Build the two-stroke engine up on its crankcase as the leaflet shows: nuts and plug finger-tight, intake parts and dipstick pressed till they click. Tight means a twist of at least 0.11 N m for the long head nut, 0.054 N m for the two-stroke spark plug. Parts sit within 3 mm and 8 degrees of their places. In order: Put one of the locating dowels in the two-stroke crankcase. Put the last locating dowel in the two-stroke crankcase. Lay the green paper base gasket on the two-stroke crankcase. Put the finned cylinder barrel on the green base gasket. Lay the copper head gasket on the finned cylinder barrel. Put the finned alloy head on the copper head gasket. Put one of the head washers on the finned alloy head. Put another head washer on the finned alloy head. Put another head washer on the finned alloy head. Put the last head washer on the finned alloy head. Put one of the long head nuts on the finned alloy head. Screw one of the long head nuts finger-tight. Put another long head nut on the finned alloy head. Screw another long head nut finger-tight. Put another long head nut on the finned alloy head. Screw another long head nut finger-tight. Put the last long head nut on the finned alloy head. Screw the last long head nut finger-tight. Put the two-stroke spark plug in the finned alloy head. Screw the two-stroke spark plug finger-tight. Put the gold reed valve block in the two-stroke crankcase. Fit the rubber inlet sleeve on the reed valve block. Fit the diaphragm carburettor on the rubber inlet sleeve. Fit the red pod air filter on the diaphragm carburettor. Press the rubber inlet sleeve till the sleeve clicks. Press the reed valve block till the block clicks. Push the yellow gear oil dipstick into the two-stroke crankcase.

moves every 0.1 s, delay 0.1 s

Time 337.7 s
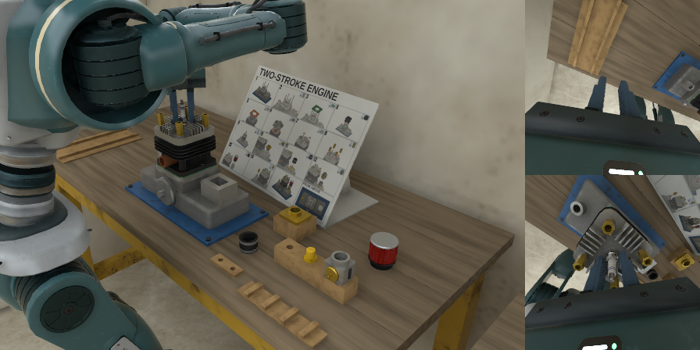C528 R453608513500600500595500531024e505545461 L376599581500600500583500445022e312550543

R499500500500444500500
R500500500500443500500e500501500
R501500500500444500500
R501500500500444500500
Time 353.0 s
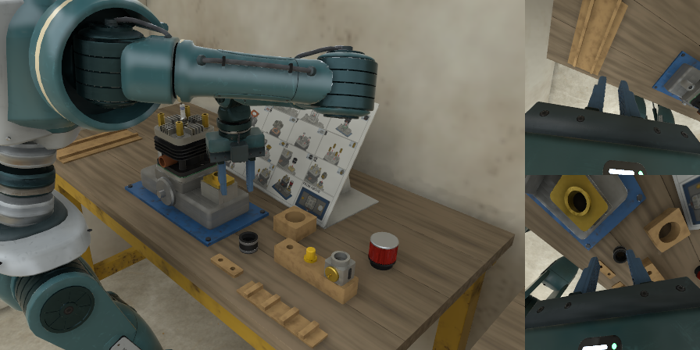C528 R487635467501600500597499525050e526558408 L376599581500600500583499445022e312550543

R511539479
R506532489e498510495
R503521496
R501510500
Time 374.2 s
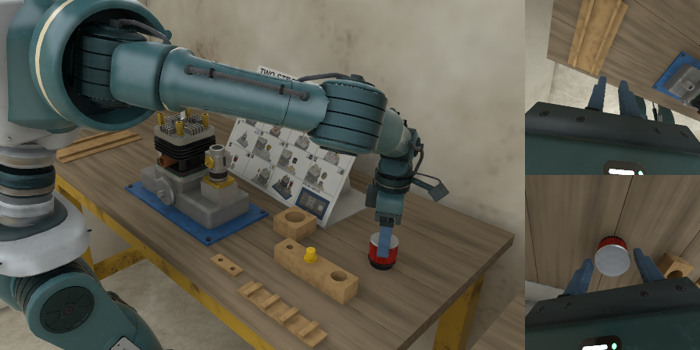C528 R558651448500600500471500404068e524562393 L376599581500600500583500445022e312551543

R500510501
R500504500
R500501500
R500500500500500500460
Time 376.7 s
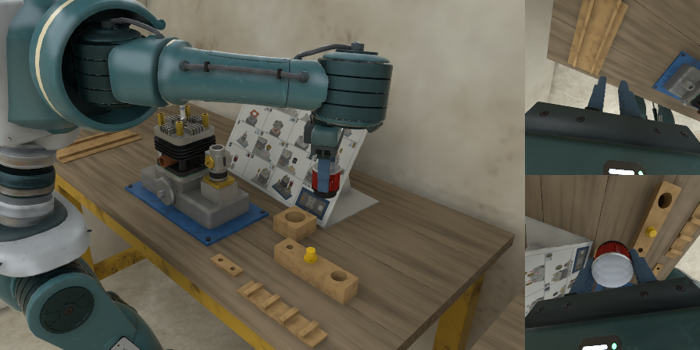C528 R524619466501600500471500404055e525550393 L376599581500600500583500445022e312551543

R448474527500500501500e505489529
R447476527e504490536 Le500498501
R446479527e502491540
R445481528e499489546
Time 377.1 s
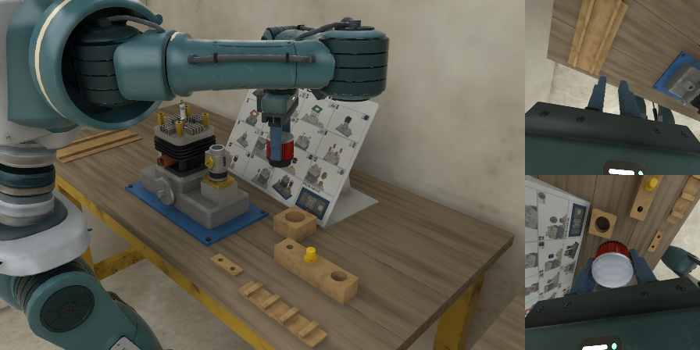C528 R501609477501600500471500404055e526545408 L376599581500600500583500445022e312550543

R446484528
R450490525
R456496521
R470504515
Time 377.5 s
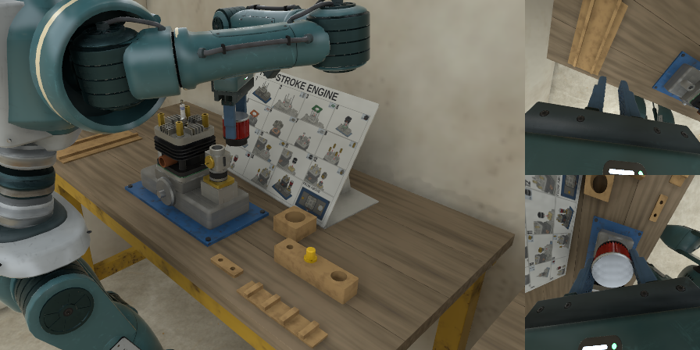C528 R480604488501600499471500404055e523543428 L376599581500600500583500445022e312551543

R484509508
R494507503
R499502501
hold
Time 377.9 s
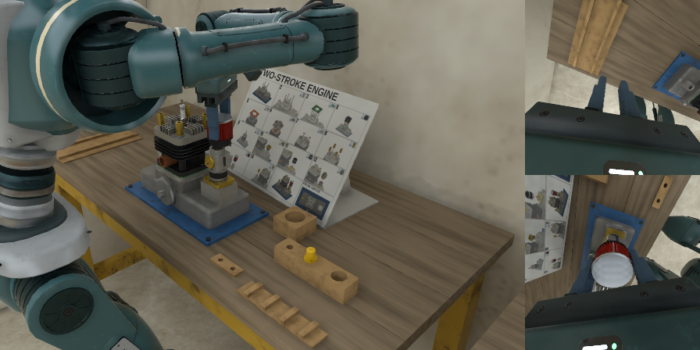C528 R475607490500600500471500404055e522544433 L376599581500600500583500445022e312551543

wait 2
R496503500
R493506501
R494506501
R498505500
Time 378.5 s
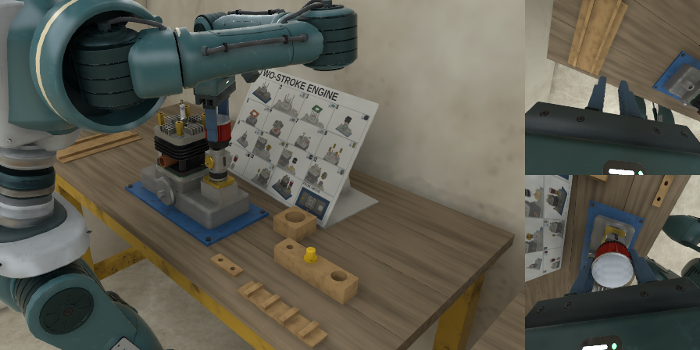C528 R474608491500600500471500404055e522545434 L376599581500600500583500445022e312551543

R499505500
R500505500
R500505500
R500505500
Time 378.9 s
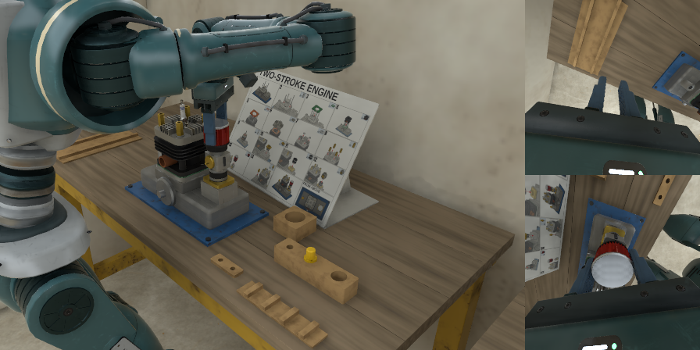C528 R473610491500600500471500404055e521546435 L376599581500600500583500445022e312551543

R500503500
hold
hold
R500501500
hold
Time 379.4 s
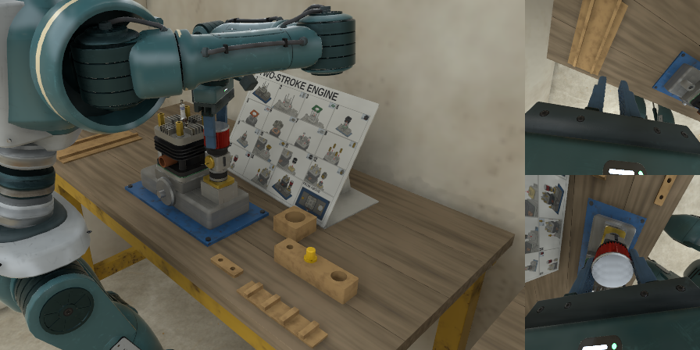C528 R474612491500600500471500404055e521547435 L376599581500600500583500445022e312551543

R500502500
R500502500
R500503500
R500503500
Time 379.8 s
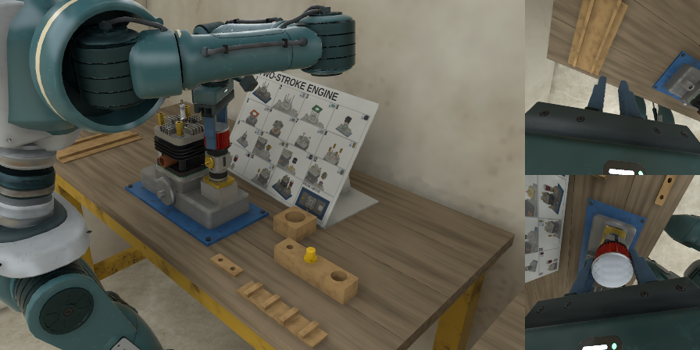C528 R474612491500600500471500404055e521547435 L376599581500600500583500445022e312551543

R500503500
R500504500
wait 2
R500504500500500500514
R500504500500500500512
R500504500
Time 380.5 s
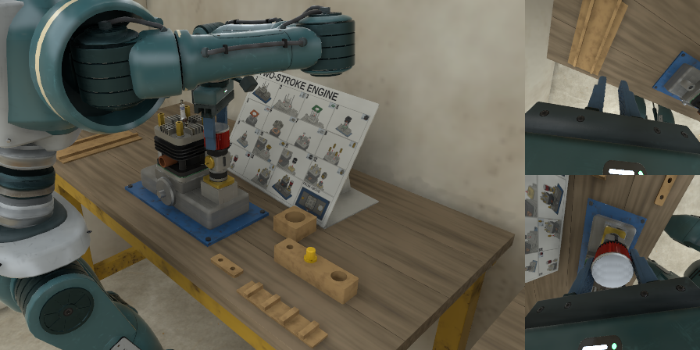C528 R473613491500600500471500404065e521548435 L376599581500600500583500445022e312551543

hold
hold
hold
R501491500
R500481500
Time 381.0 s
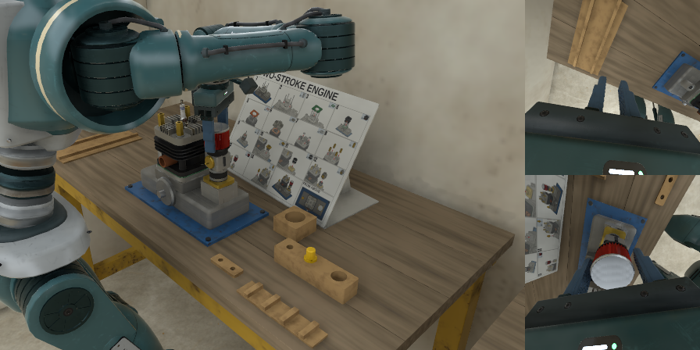C528 R474612491500600500471500404067e521547435 L376599581500600500583500445022e312551543

R500473500e500482498
R500471500500501501500
R503469497501502504500
R507473493503503509500
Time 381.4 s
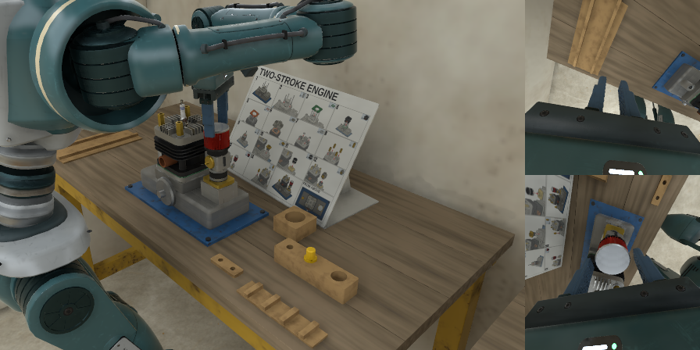C528 R474601490499600500470500405067e522541432 L376599581500600500583500445022e312551543

R512483488506506516500
R515497484508509522488
R518510482511511527500
R519519481514512530500
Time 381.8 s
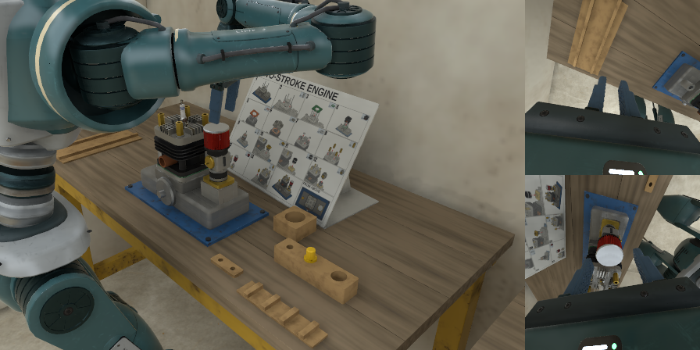C528 R479596485474596512460500408058e526548407 L376599581500600500583499445022e312551543

R517525481516513531500
R515529483517513530500
R512532488519513528500
R509536492520513527500e482521465
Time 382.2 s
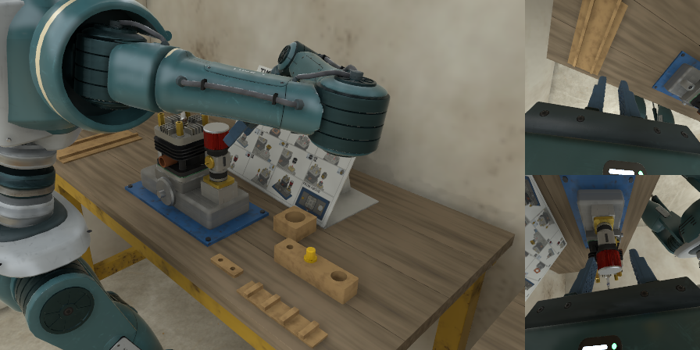C528 R486607477440569541444500417055e519561379 L376599581500600500583499445022e312551543

R503538498520512525500e486525482
R495539505520511522500
R486532515515509515500
R480523520510506510500e487541509
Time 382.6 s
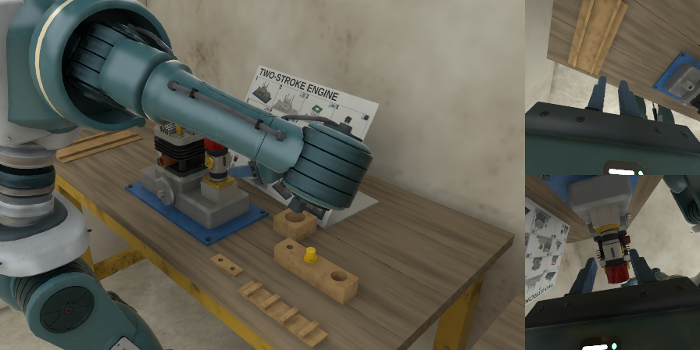C528 R486623478432530566430500428055e514575376 L376599581500600500583500445022e312550543

R482513518506503505500e488533508
R487507512e492520505
R494502507e496509503
hold
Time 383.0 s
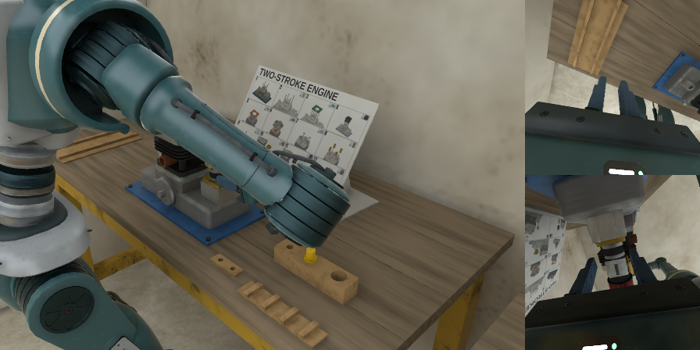C528 R479628485433521571427500431055e510585379 L376599581500600500583500445022e312551543

hold
hold
hold
R495501505
R490502510e496511505
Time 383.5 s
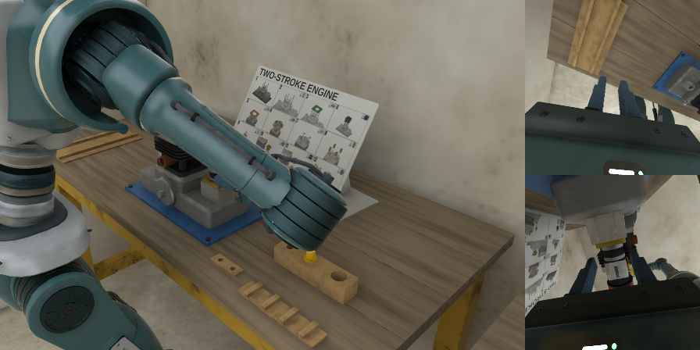C528 R479628485433521571427500431055e510586379 L376599581500600500583500445022e312550543

R487503512e493515506
R488503511e493515506
R490503511
R491503509
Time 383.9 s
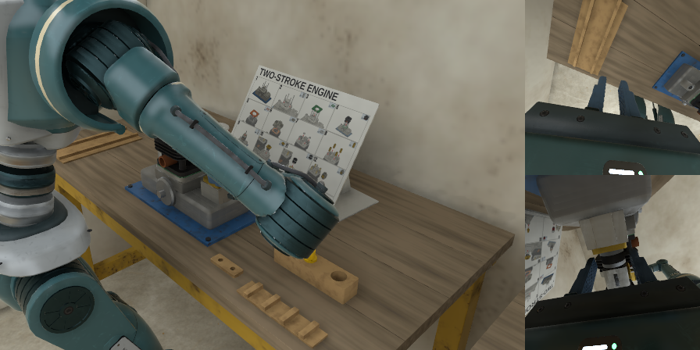C528 R474630490433521571428500431055e508592382 L376599581500600500583500445022e312551543

R495501505
hold
hold
R500500500500500501494
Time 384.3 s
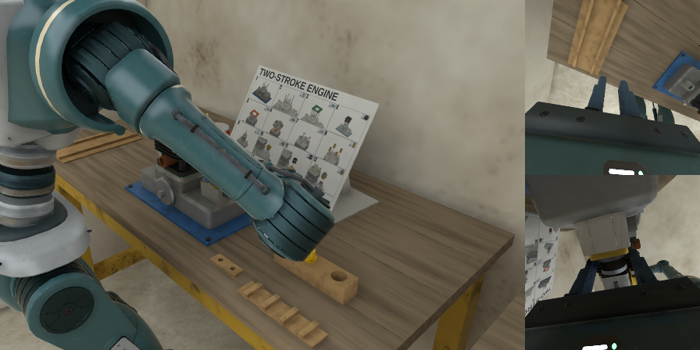C528 R472630492433521571428500431055e508592383 L376599581500600500583500445022e312551543

hold
hold
R500500500500500499494
hold
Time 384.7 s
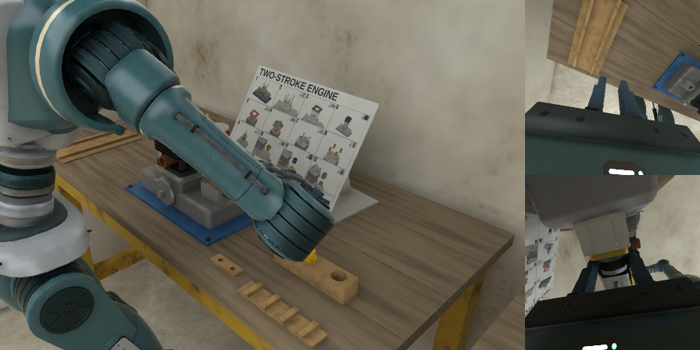C528 R472630492433521571428500431043e508592383 L376599581500600500583500445022e312551543

R500500500500500500494
hold
R500500500500500500494
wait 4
R500501500
R500503500
R500504500
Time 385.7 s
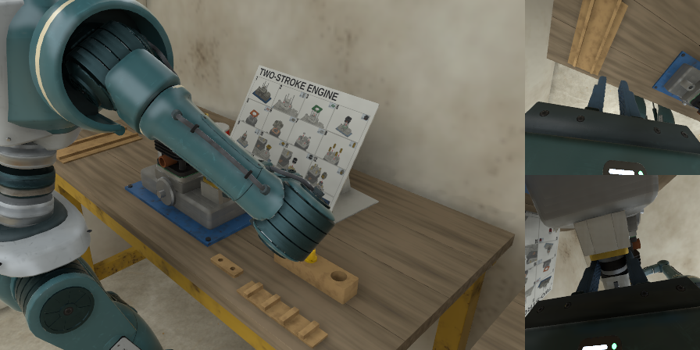C528 R472630492433521571428500431040e508592383 L376599581500600500583500445022e312551543

R500505500499500500500
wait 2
R500505499499500500514
R500505499499500500504
hold
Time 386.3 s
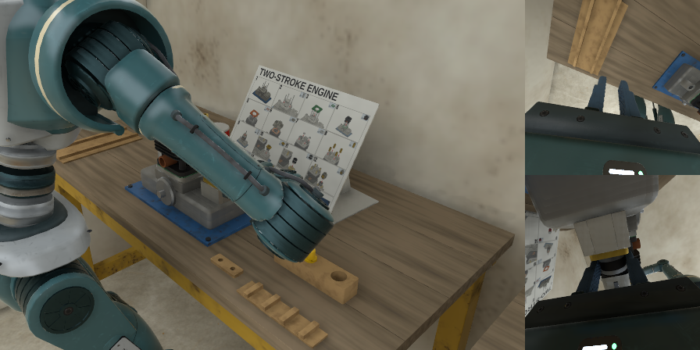C528 R472631492432520571428500431051e507593383 L376599581500600500583500445022e312551543

R500502500
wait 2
R500502500
R500503500
R500504500499501499500
hold
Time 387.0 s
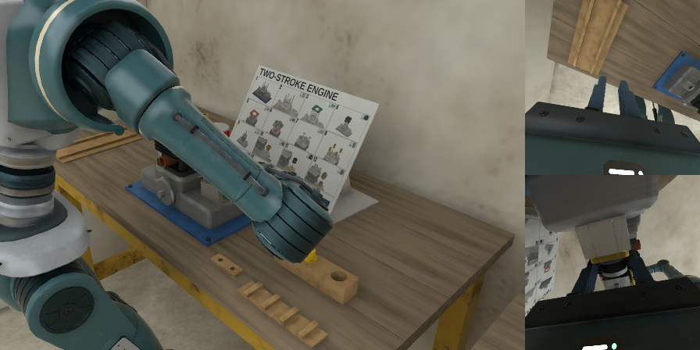C528 R472631492433520571427500431050e507593383 L376599581500600500583500445022e312551543

hold
R500500500499500500500
R500497500
hold
hold
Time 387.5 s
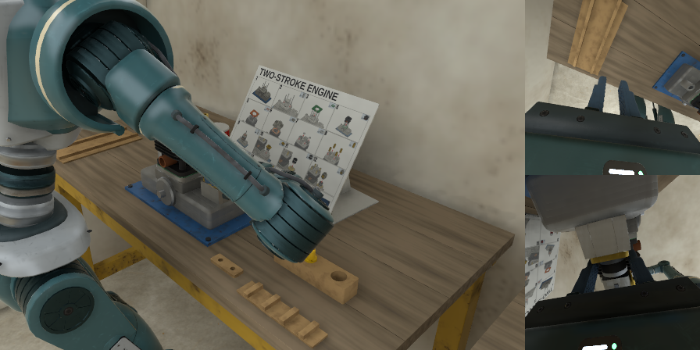C528 R472631492433522571427499432049e508592383 L376599581500600500583500445022e312551543

hold
R506495493501500500492
R512493487
R517495480
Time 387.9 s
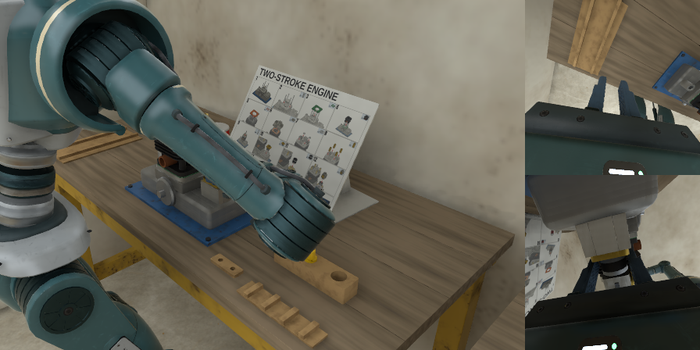C528 R474630490433522571427500432041e508590381 L376599581500600500583500445022e312551543

R515496484500500500503
R508499492
hold
hold
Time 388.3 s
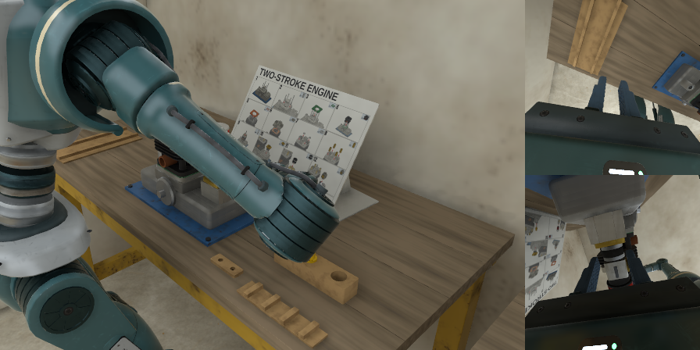C528 R479628485433522571427500432044e508588377 L376599581500600500583500445022e312551543

R506498494
R513497486499500499500
R522498476493500494500
R528499469487500488500
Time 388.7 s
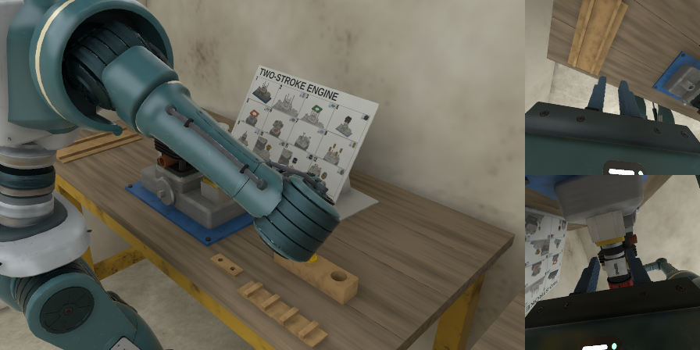C528 R482628481434524571427500432044e509583373 L376599581500600500583500445022e312551543

R533502466481499481500
R533505465476499478486
R533507465474500476500
R531508468474500475500
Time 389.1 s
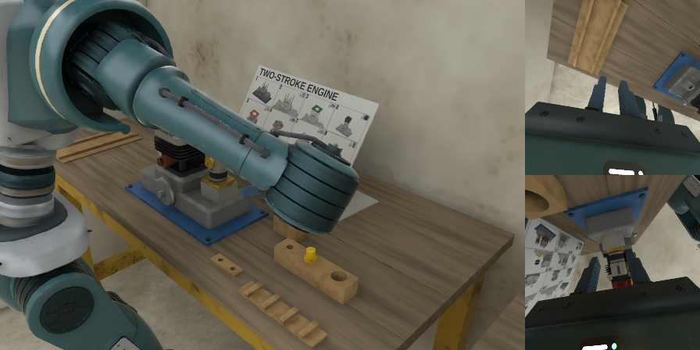C528 R496629466446561557427500431035e512566366 L376599581500600500583500445022e312551543

R529510469473499475500
R528511470473500475500
R529513471473500475500
R527514472474500476500
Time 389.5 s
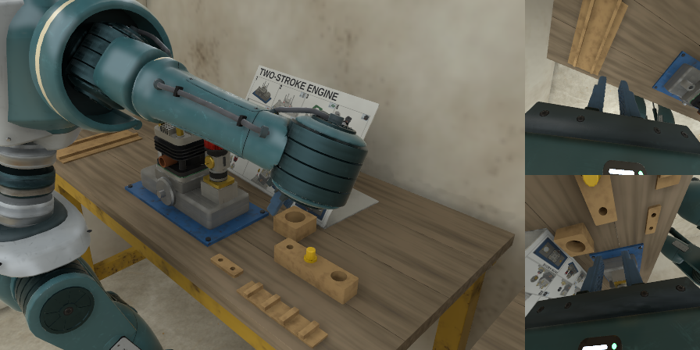C528 R509633453475593527427500431030e513563367 L376599581500600500583500445022e312551543

R524515475476500478500
R520515479479500481500
R513515486485499487500
R507513492492499492500
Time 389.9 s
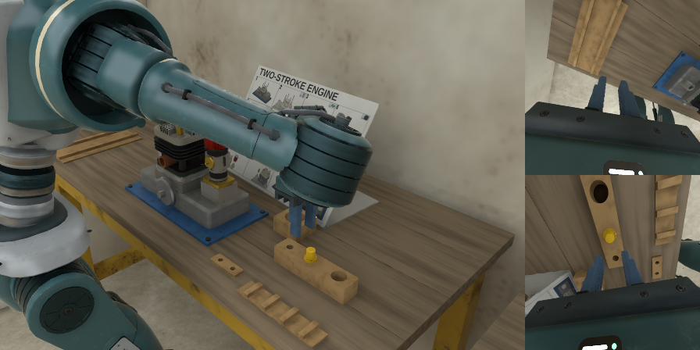C528 R519639443505600495427500432030e516567374 L376599581500600500583500445022e312551543

R503508496
R500503499499500499500
R499500500
hold
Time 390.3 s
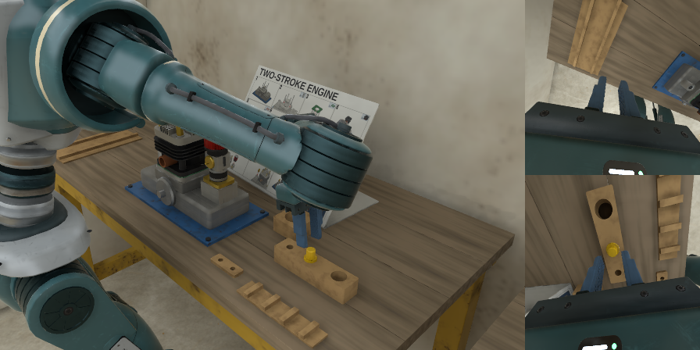C528 R520642441510599490427501431030e516568375 L376599581500600500583500445022e312551543

hold
hold
R502508499
R503515497499501501500
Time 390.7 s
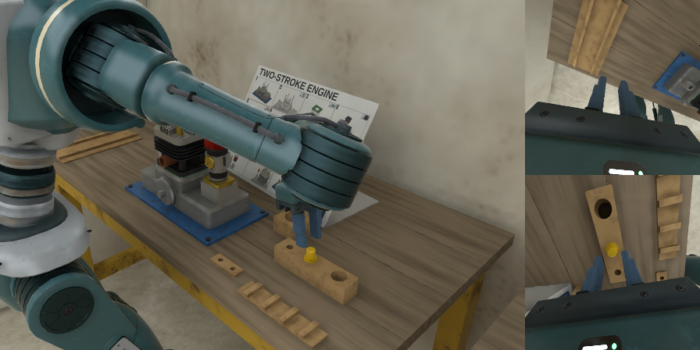C528 R520643441510599490427500431030e516569374 L376599581500600500583500445022e312551543

R502518497
R502516498
R501511498
hold
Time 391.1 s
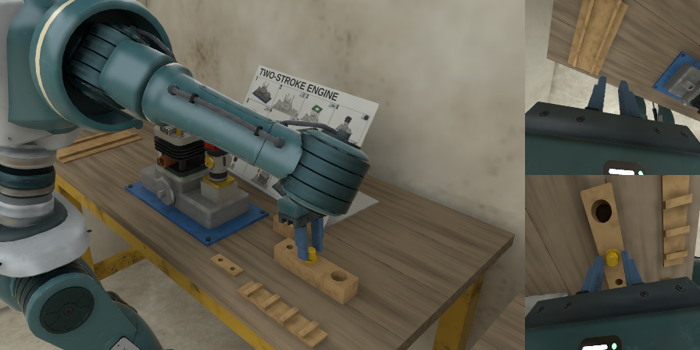C528 R521649440509599489427499432030e515571375 L376599581500600500583500445022e312551543

R500501500
R500500500500500500470
hold
hold
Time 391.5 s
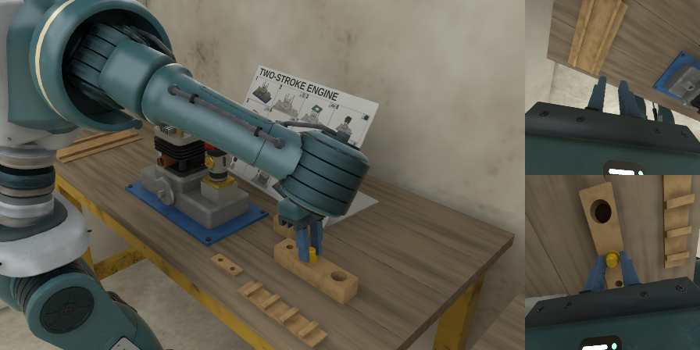C528 R521650440509599489427499432018e515571375 L376599581500600500583500445022e312551543

hold
hold
hold
R500490500
R501479500e502489497
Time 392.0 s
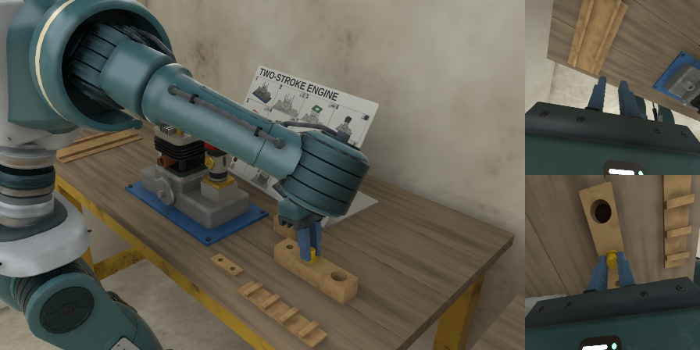C528 R521648440509599489427499432017e515571375 L376599581500600500583500445022e312551543

R500471501
R500466503
R498458511500499500500
R495452520500498500500
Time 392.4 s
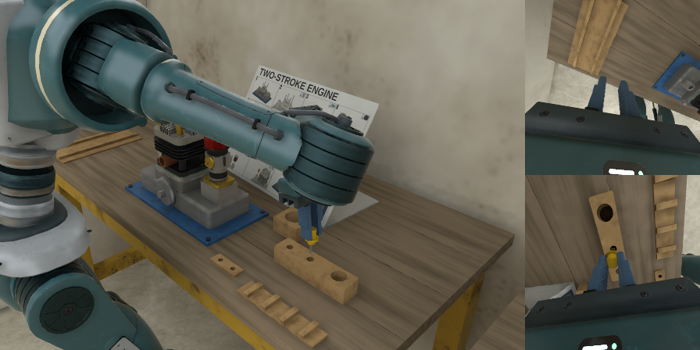C528 R521633442509599489427500431017e516566374 L376599581500600500583500445022e312551543

R490451530500496500500
R487453538500495500500
R483457542499495501500e516497547
R480458545499495501500e515493554
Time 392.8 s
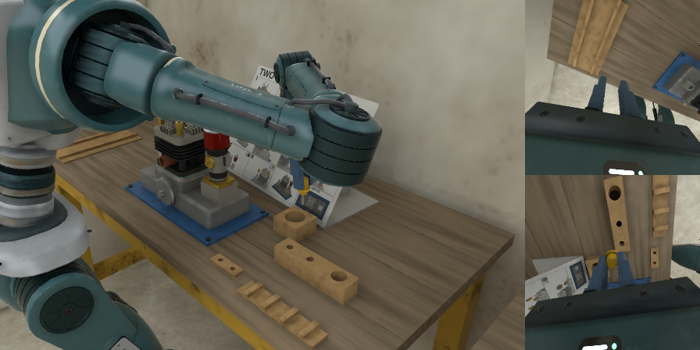C528 R515613457510599490432499427017e522565389 L376599581500600500583500445022e312551543

R478462546500494500500e512483555
R474464546500494500500e509469555
R471466546500494500500e505456554
R469469547501493500500e498453554 Le500501500
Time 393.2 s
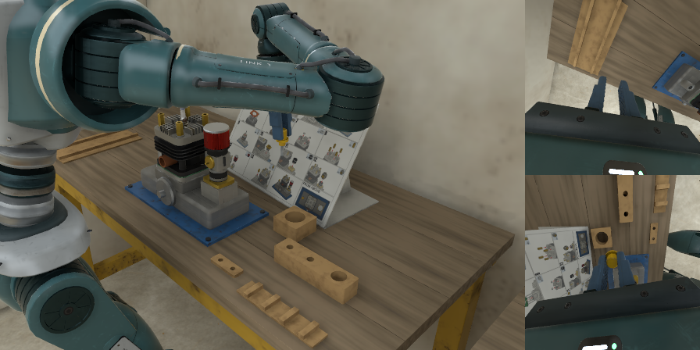C528 R504597477511599490439499421017e526552413 L376599581500600500583500445022e312551543

R467472546501493501500e491455551
R464474546500493501500e485464553
R461478544500493500500e479471553
R458482544501493500500e475475550
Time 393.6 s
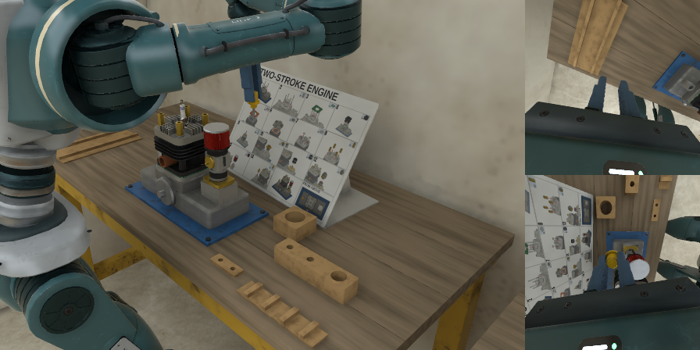C528 R489586496511599491447498415017e520536437 L376599581500600500583500445022e312551543

R455486542501493500500e471482549
R452490541501492501500e468491548
R450497539501492501500e465498546
R449504537500492501500e462502544
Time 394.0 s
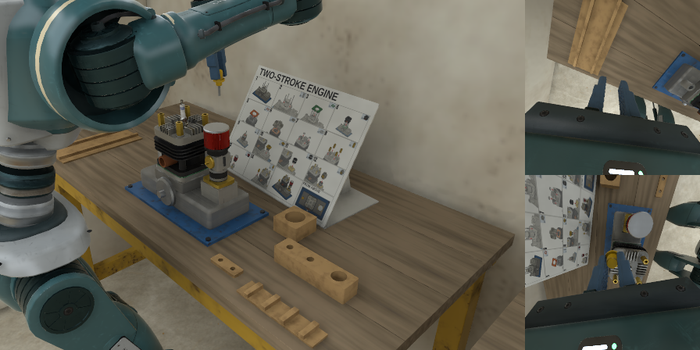C528 R469582514512599493457498410017e506531457 L376599581500600500583500445022e312551543

R449513533500493500500e461505539
R451522528501494500500
R457531522501494500500
R463539518501495501500
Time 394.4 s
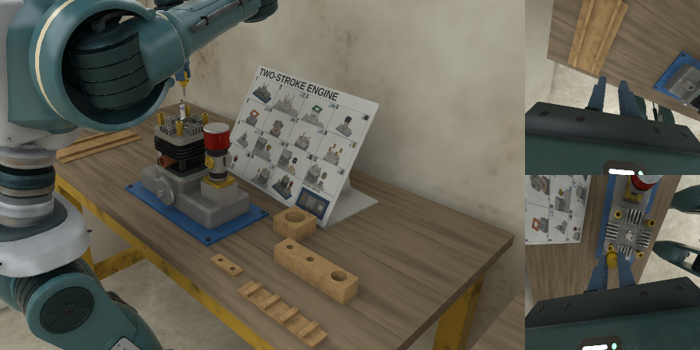C528 R448590527512599493466498406017e489535473 L376599581500600500583500445022e312551543

R470547513501496501500
R476552509
R485552505501498500500
R491549503
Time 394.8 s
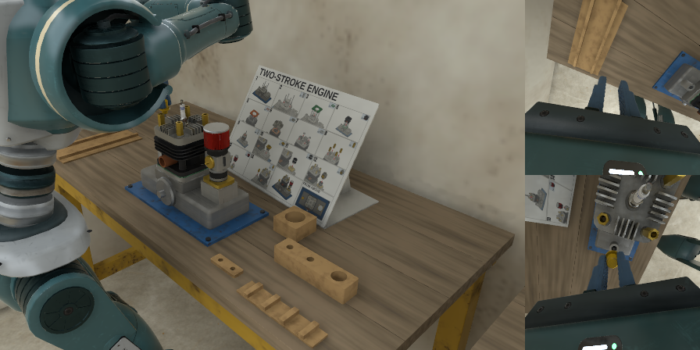C528 R438611531512599494470498405017e480547479 L376599581500600500583500445022e312551543

R496536501
R498522500
R500510500
hold
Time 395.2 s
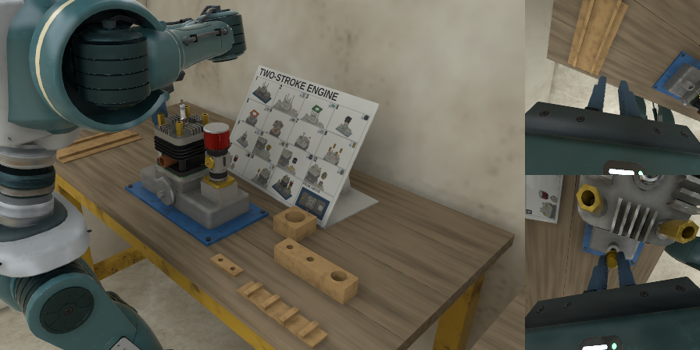C528 R436622531512599495470499405017e478554479 L376599581500600500583500445022e312551543

hold
R500500500
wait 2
R497504501
R495508502
R496509501
